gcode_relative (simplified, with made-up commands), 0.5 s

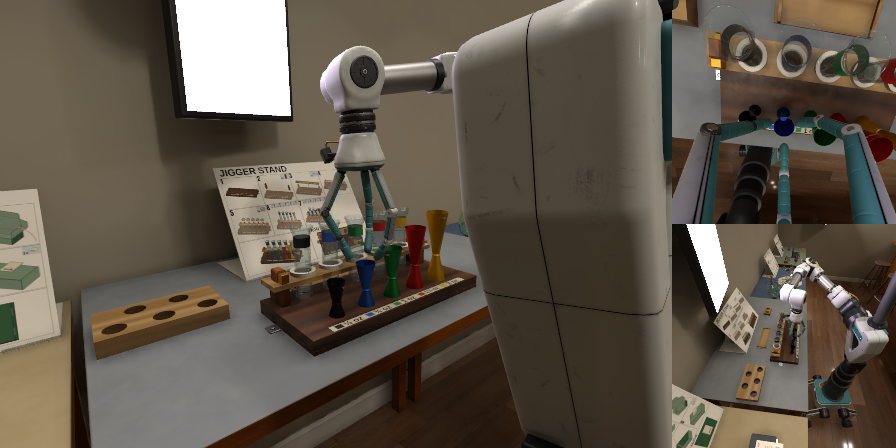R 394 -146 127, -3 -3 -100, -49 -87 4, 42, tips 0 -28 199, 24 13 199, -23 14 199. Base. Camera -12 303 308, 71 -67 -21, -69 -72 -3

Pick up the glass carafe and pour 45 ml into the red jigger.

G91 G1 X-0.3 Y0.2 Z19.3 A0.0 B0.0 C0.0 S41.7
